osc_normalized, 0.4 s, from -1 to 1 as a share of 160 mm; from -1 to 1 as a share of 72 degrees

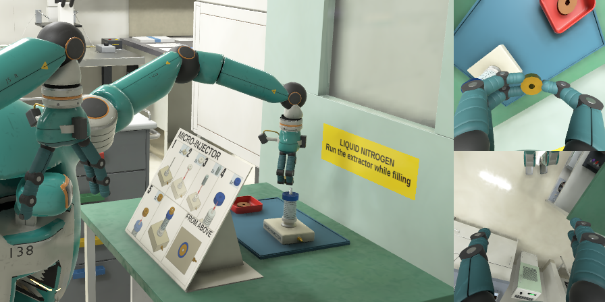R 354 -114 326, 0 0 -100, 0 100 0, 126, tips 0 -75 146, 12 74 147, -12 74 147. L 225 756 120, 0 0 -100, -38 93 0, 23, tips 0 25 130, 12 -14 131, -12 -15 131. Base. Camera 1189 -831 696, -57 78 -26, 80 60 3

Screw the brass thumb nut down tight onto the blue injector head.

[0.000, 0.000, 0.000, 0.000, 0.000, 0.000, -1.00, 0.000, 0.000, 0.000, 0.000, 0.000, 0.000, 0.000, 0.000, 0.000, 0.351, -0.274, 0.179, 0.002, 0.004, 0.146, 0.88, 0.000, 0.000, 0.000, 0.000, 0.000, 0.000, 0.000, 0.000, 0.000, 0.000, 0.000, 0.000]
